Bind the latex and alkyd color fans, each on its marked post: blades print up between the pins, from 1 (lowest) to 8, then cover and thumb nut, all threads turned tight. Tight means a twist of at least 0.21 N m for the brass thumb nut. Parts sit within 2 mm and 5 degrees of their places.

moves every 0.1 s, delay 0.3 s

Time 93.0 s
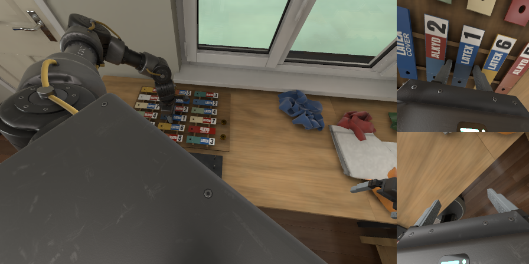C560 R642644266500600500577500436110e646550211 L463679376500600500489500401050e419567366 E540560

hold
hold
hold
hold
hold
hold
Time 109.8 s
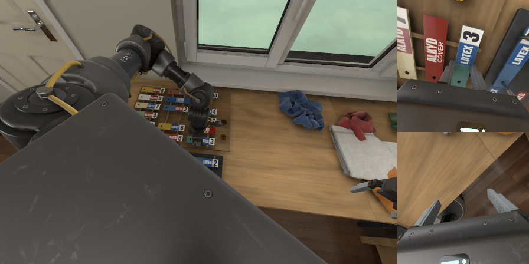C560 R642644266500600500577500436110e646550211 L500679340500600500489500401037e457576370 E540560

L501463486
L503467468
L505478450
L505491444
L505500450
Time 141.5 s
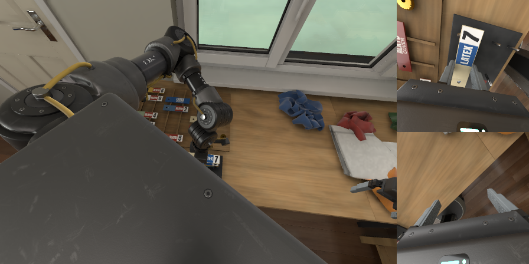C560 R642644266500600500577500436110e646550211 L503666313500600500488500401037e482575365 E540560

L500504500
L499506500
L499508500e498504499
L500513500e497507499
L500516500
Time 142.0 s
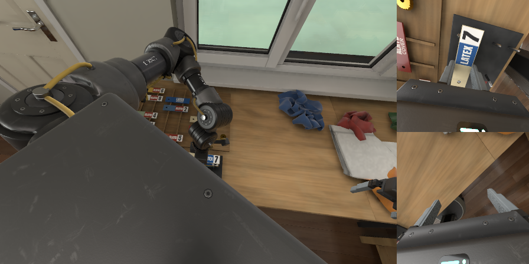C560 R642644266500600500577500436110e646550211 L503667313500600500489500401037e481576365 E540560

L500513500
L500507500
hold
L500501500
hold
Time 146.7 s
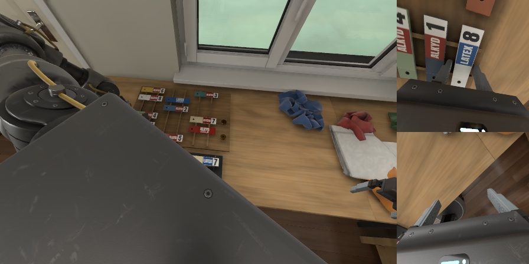C560 R642644266500600500577500436110e646550211 L420679350500600500489500401050e385557346 E540560

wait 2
L500492500
L501482499
L509469495
L521462490
L539468482
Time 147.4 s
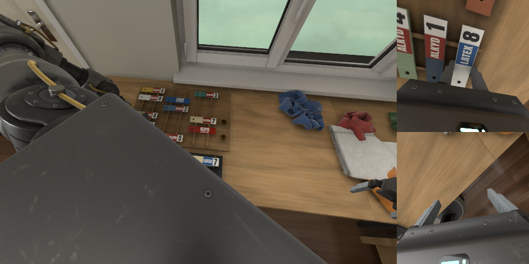C560 R642644266500600500577500436110e646550211 L420678350500600500489500401037e385557345 E540560

L554481476
L564492473e549521544
L565498472e565526549
L564500472e580527548
L564500470
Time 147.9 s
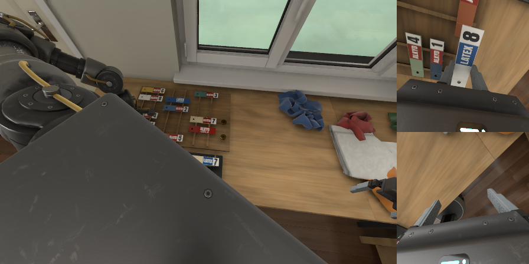C560 R643644266500600500577500436110e646550212 L435664343500600501489501401037e386555347 E540560

L563499471
L563500471
L564500471
L562500471e605508499
L557501474500501500500e596495492
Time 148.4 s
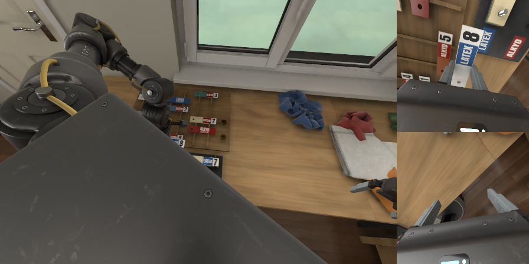C560 R642644266500600500577500436110e646550211 L467663329500600500488500401037e427569368 E540560

L549503477e576495487
L534506484e545501488
L518508491
L507506497
hold
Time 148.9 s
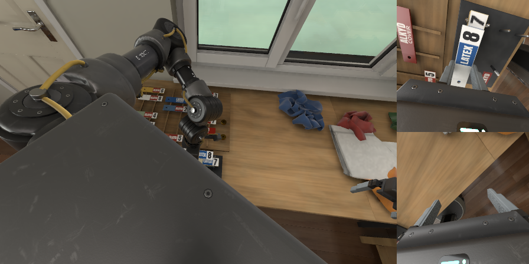C560 R642644266500600500577500436110e646550211 L495663316500600500488500401037e477572368 E540560

hold
hold
L500502499
L500504500
L500507500
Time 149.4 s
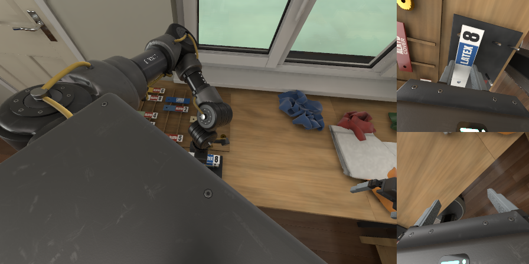C560 R642644266500600500577500436110e646550211 L502666313500600500488500401037e483574365 E540560

L500508500
L499511500
L500512500
L500510500
L500506500
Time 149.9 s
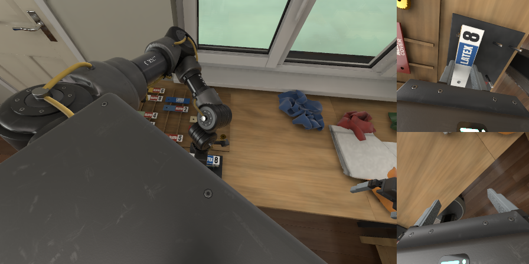C560 R642644266500600500577500436110e646550211 L502668313500600500488500401037e482576365 E540560

L500503500
hold
hold
hold
L500501500500499499513
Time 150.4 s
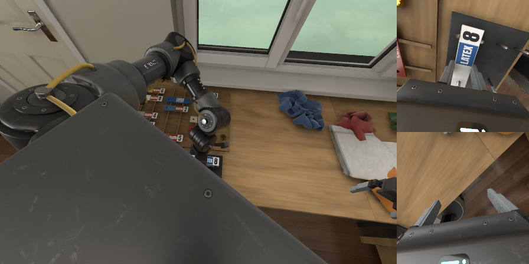C560 R642644266500600500577500436110e646550211 L502672313499600500488500401037e481579364 E540560

hold
hold
hold
L500496500
L500489500
L498481505
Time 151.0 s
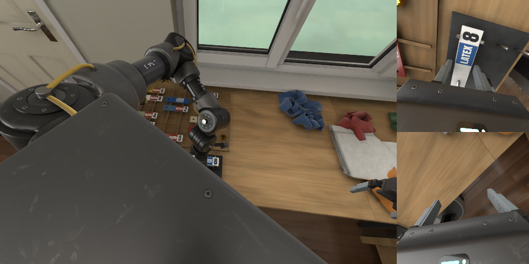C560 R642644266500600500577500436110e646550211 L502673313500600500488500401050e480579364 E540560

L494474515
L488477531
L482488546e444474519
L477499557
L476504560
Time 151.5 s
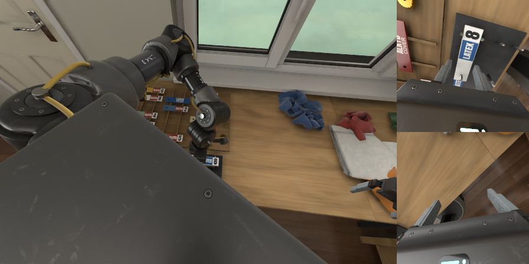C560 R642644266500600500577500436110e646550211 L502667314500600500488500401050e478573367 E540560

L477507560
L478508560
L478508560e459490497
L477509560
L477509560
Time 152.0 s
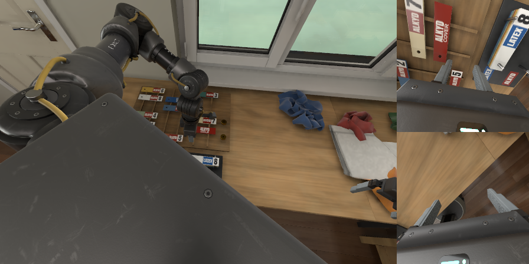C560 R642644266500600500577500436110e646550211 L491664343500600500488500401050e447564372 E540560

L477510559
L477509560
L478509560
L478508557e504502501
L480508553e512502503
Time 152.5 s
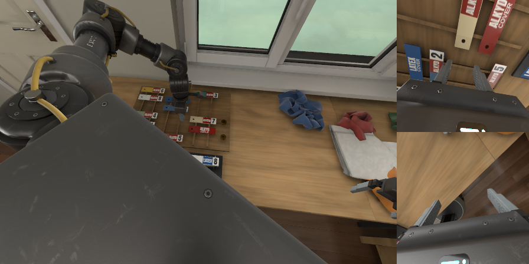C560 R642644266500600500577500436110e646550211 L479669374500600500488500401050e431561371 E540560

L484506542
L490503529
L495502515
hold
L499500501
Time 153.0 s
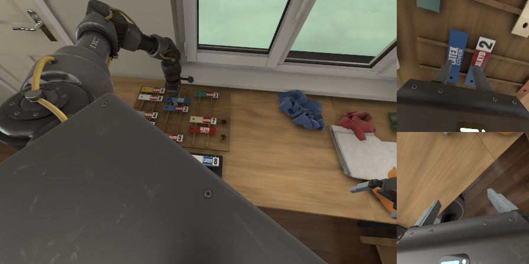C560 R642644266500600500577500436110e646550211 L469673400500600500488500401050e434562371 E540560

hold
hold
hold
L501509499
L501517499
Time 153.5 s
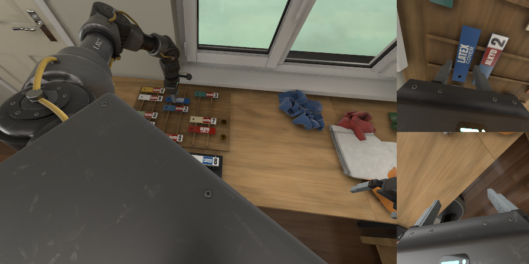C560 R642644266500600500577500436110e646550211 L467673406500600500488500401050e435563371 E540560

L500516499
L500507501
hold
hold
L500500499500500500478
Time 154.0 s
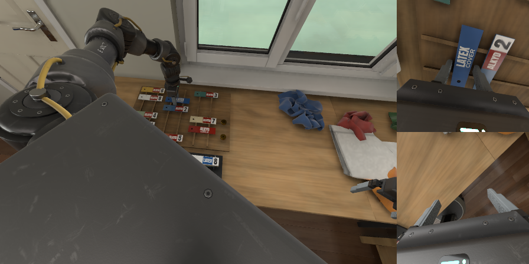C560 R642644266500600500577500436110e646550211 L467679406500600500488500401050e437567371 E540560

hold
hold
hold
hold
hold
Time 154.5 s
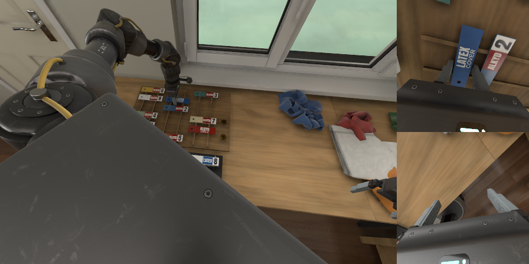C560 R642644266500600500577500436110e646550211 L467679406500600500488500401038e437567371 E540560

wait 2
L500492500
L500484499
L503470493
L506463482
L513467465
L519479449e486487498
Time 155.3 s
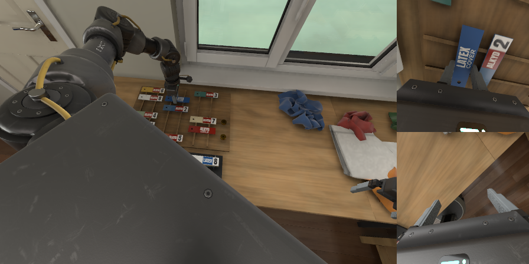C560 R642644266500600500577500436110e646550211 L467676406500600500488500401037e436565371 E540560

L523490440e497493500
L524496437
L524500436
L524501437
L523501437
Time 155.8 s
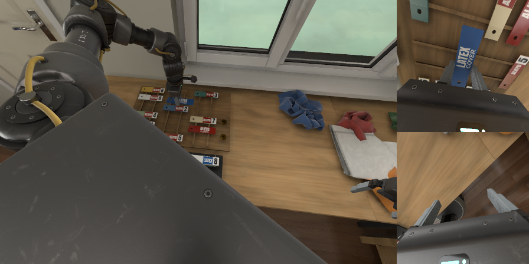C560 R642644266500600500577500436110e646550211 L474662387500600501488501401037e428556371 E540560

L524500437e535509505
L524500437e546510504
L525500438e552512503
L523500438e560516498
L523500438e568517493
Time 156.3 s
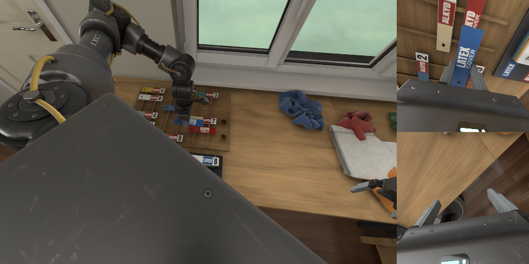C560 R642644266500600500577500436110e646550211 L487663354500600501489501401037e438560372 E540560

L522501442e570517488
L519503450
L513507465
L507508481
L502506493
